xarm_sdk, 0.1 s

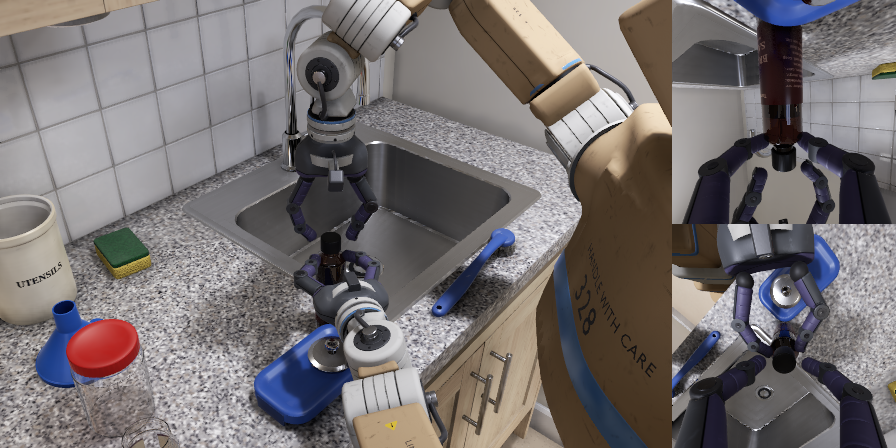R 355 -292 344, 0 0 -100, 100 -2 0, 39, tips 0 -28 146, 0 28 146. L 355 -285 300, 17 -97 -16, 99 17 0, 29, tips 0 22 144, 0 -24 145. Camera 390 399 832, -5 -82 -57, -100 5 1
right.set_servo_cartesian([355.5, -291.7, 343.9, -180.0, -0.1, 88.8])
right.set_gripper_position(264)
right.move_thumb(0.0, -28.2, 146.0)
right.move_index(0.0, 27.5, 146.4)
left.set_servo_cartesian([355.1, -284.8, 300.1, 179.2, 80.6, 99.1])
left.set_gripper_position(197)
left.move_thumb(0.0, 22.3, 144.4)
left.move_index(0.0, -23.5, 145.3)

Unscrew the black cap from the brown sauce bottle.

right.set_servo_cartesian([355.6, -294.2, 333.2, -180.0, -0.1, 88.8])
right.set_gripper_position(265)
right.move_thumb(0.0, -28.4, 146.1)
right.move_index(0.0, 27.5, 146.3)
left.set_servo_cartesian([354.5, -284.9, 295.4, 179.8, 80.1, 99.6])
left.set_gripper_position(99)
left.move_thumb(0.0, -7.4, 129.8)
left.move_index(0.0, 18.5, 121.3)
